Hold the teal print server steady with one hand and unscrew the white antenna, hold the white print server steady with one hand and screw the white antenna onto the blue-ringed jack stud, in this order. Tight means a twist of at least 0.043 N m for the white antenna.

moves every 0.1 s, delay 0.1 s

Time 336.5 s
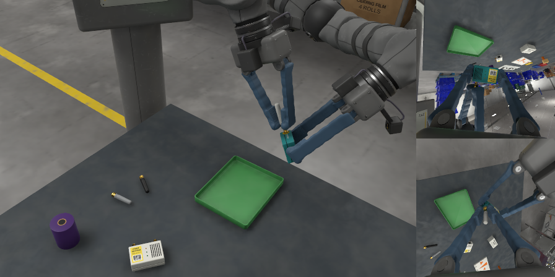C540 R539618396534588467574453451008e435550430 L541625388427566484491467406058e573602478

R500500500474432525500
R500500500474433525500
R500500500474433525500
R500500500475437524500
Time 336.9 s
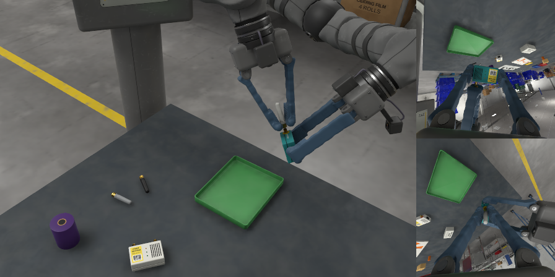C540 R539618396534588467592476531008e435547431 L541625388427566484491467406058e573602478

R500500500482454518500
hold
hold
hold
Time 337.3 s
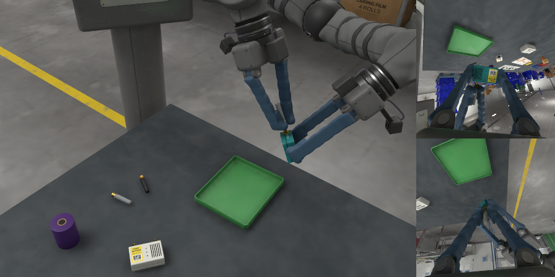C540 R539618396534588467567502574008e436546432 L541625388427566484491467406058e573602478

hold
R499496502
R496491504
R492483506 L500501499498501498500
R487476508501500499500 L500503497495503496500
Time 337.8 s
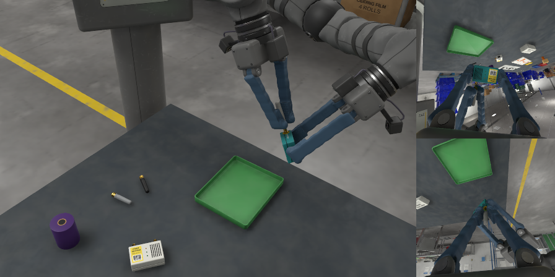C540 R538617397534588467567502574008e435545432 L541625388427566484491467406058e573602478

R477473508503501498500 L501506494490507491500
R467473506505503497500 L502509491486510487500
R454481501508505495500e446489484 L503512488481514483500
R445488496510507493500e435497480 L503514486479516480500
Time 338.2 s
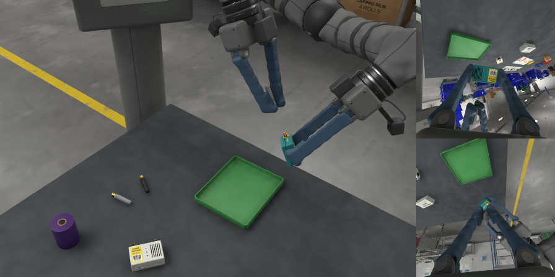C540 R532609399535588468568499573008e427538431 L542626387431570482483460410058e573602478

R437497491513509492500 L504515485478518478500
R433501489515510491500 L504516485478519477500
R430504487516511491500 L505515485479520477500
R429505487516511491500 L504516485481521477500
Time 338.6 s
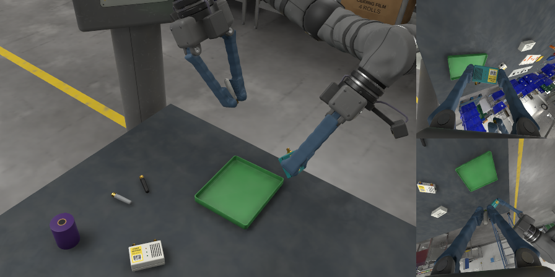C540 R513606397541588475574484566008e404538425 L543631382445580476455447428058e573601478

R429505486516510492500 L504515485483522476500
R429506487516510492500 L504515485484522475500
R430505486516510493500 L504515485485523474500
R430505487517510493500 L504515485487523474500
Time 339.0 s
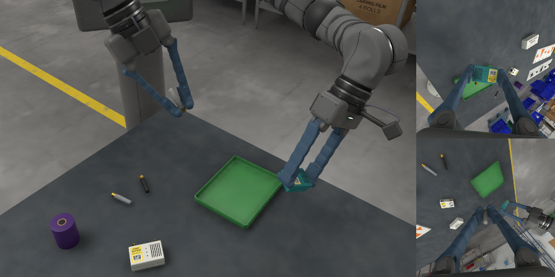C540 R489607393547587486578466552008e377545423 L544636377461587470426451454058e573601477

R430504486517510494500 L504514485488524474500
R429505487517510494500 L504515485490523474500
R430504487517510495500 L504516486491523474500
R432505488517509495500e454517521 L503517487493521476500e492501493
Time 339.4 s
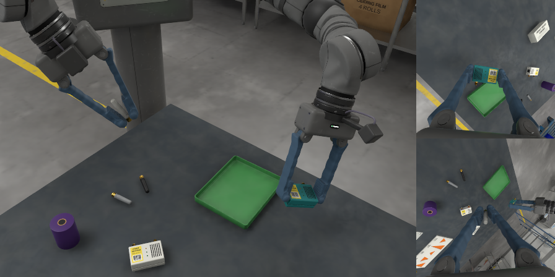C540 R466609388553585496580451534008e356554427 L546642372479591465405472484058e572599476

R439504488516508496500 L503522489495518480500
R447503490513507496500 L502528493497513485500
R461502492510505498500 L502533496498508491500
R473502495507504499500 L501533498
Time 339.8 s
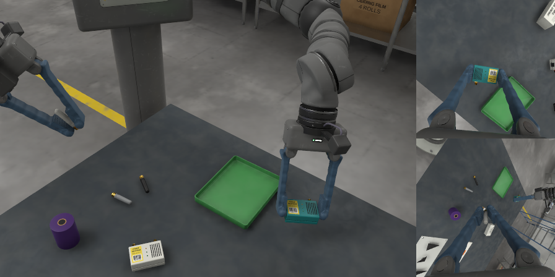C540 R445610385558581505580442517008e342559434 L547649368494592462400496506058e569600474

R486501497 L501529499
L500523500
L500514500
L500509500500500500521
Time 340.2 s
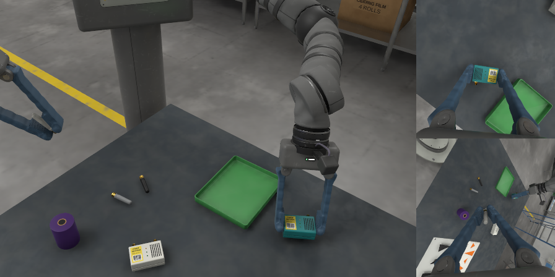C540 R438610383559580509579440510008e339561436 L547659368496592461400500510058e568605474

hold
hold
hold
hold
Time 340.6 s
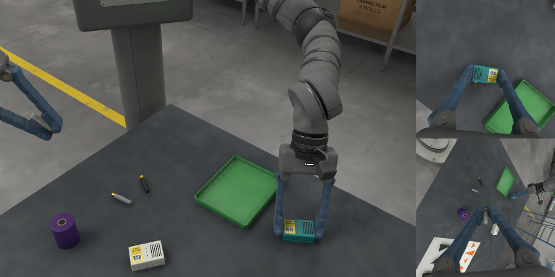C540 R438610383559580508580440510008e339561436 L547661368496592461400500510061e567606474

hold
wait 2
L500496502
L500490505
L501480509
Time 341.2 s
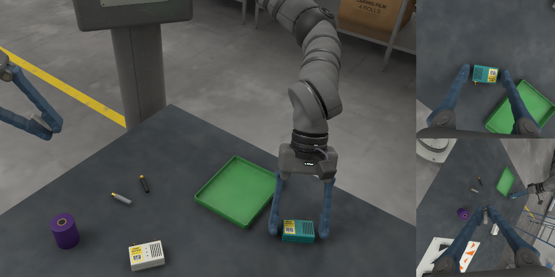C540 R438610383559580508580440510008e339561436 L547660368496592461400500510080e567606474

L501470513
L499460516500499500500
L494455517500499500504
L484456514501498501500
